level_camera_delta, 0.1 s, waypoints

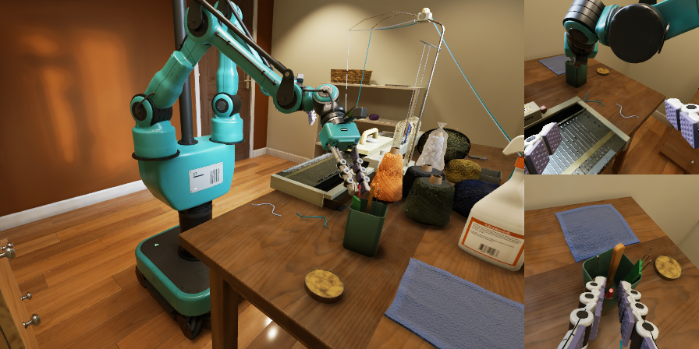R 224 222 525, 19 65 -74, -97 2 -24, 16. L 119 125 888, -6 33 -94, -94 -35 -6, 116. Camera 1095, 2 36 93, 100 -4 0

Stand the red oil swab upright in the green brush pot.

R493471525500500500507 L500500500500500500500
